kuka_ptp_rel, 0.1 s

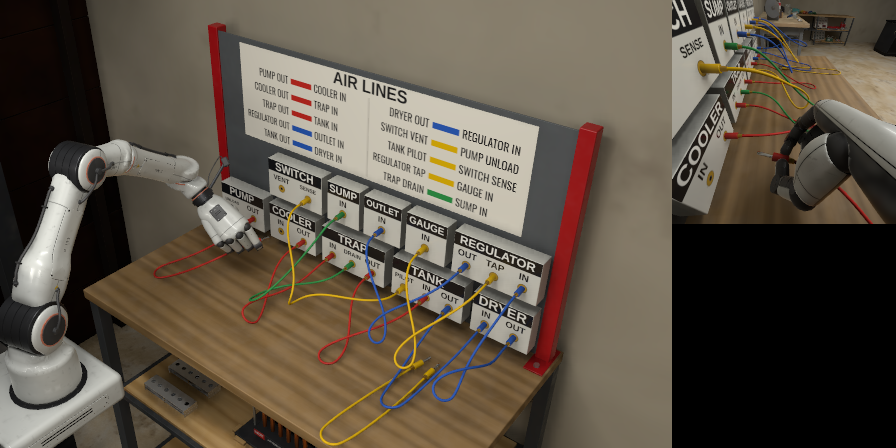R joints -14 32 91 -72 78 139, 726 -27 93, 49 -15 -86, -35 -93 -4, 0, tips 25 50 154, 27 79 157, 9 64 89, -15 61 79, -31 59 72. Torso joints 439. Base. Camera -508 -1279 1251, 67 52 -53, 62 -79 0

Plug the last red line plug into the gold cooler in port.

PTP_REL {A1 0.42, A2 1.44, A3 -0.95, A4 -0.63, A5 -3.45, A6 -1.68}
